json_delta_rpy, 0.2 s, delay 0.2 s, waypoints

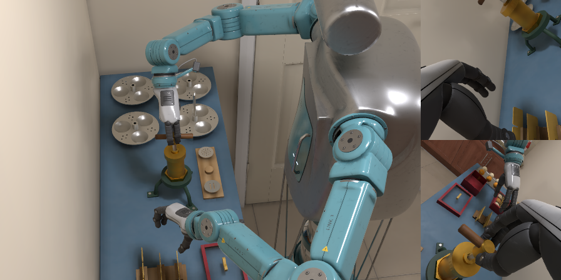R 448 -41 234, -2 3 -100, -5 100 3, 15, tips 15 31 124, 24 61 126, 6 60 125. L 444 218 152, 31 -2 -95, -61 76 -22, 69, tips 15 -5 125, 24 -89 125, 6 -89 125. Base. Camera 344 1092 1386, 0 -70 -72, -100 0 0

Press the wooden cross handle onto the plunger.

{"right": {"position": {"x": 0.5, "y": 0.5, "z": -14.8}, "rotation": {"roll": 0.5, "pitch": 0.5, "yaw": 0.0}, "grip": 0.01, "thumb": {"thumb_x": 3.0, "thumb_y": 21.0, "thumb_z": -7.0}, "index": {"index_x": -2.0, "index_y": -12.0, "index_z": -4.0}, "middle": {"middle_x": -1.0, "middle_y": -10.0, "middle_z": -4.0}}, "left": {"position": {"x": -0.1, "y": -0.4, "z": 0.1}, "rotation": {"roll": 0.1, "pitch": 0.2, "yaw": -0.1}, "grip": 0.73, "thumb": {"thumb_x": 1.4, "thumb_y": 0.4, "thumb_z": 0.0}, "index": {"index_x": 0.0, "index_y": -0.7, "index_z": 0.0}, "middle": {"middle_x": 0.1, "middle_y": -0.2, "middle_z": 0.0}}, "base": {"forward": -0.6, "left": -0.4, "turn_left": 0.0}}
